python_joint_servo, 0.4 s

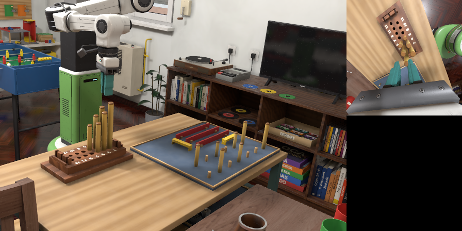R joints 106 77 -92 118 77 -94 -60, 608 -393 269, 1 -1 -100, -95 32 -1, 22. Torso joints 542. Base. Camera 1621 -1225 658, -61 72 -33, 74 66 8
arm.servo_j([1.857, 1.335, -1.605, 2.060, 1.337, -1.645, -1.042])
arm.gripper.move(0.022)
torso.move(0.542)
base.move(0.000, 0.000, 0.000)

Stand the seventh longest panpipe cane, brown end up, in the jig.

arm.servo_j([1.698, 1.332, -1.606, 2.163, 1.350, -1.670, -0.893])
arm.gripper.move(0.036)
